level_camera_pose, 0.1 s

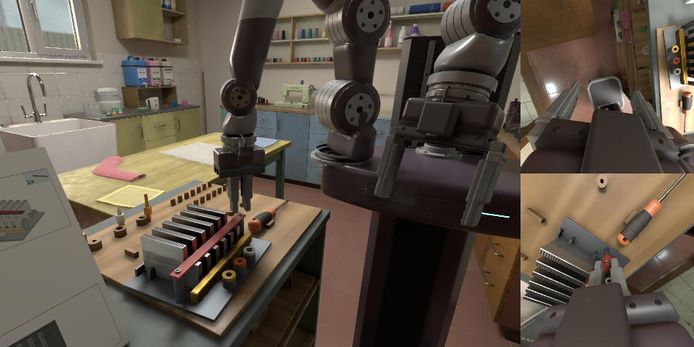R -41 264 558, 0 100 -1, 93 0 38, 16. L 206 151 333, -22 96 -19, -64 0 77, 94. Base. Camera 365, 0 33 94, 100 -1 0
R490566389500600499593500538016 L552538333478596481436500577094 B500500500

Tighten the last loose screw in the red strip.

R490567389
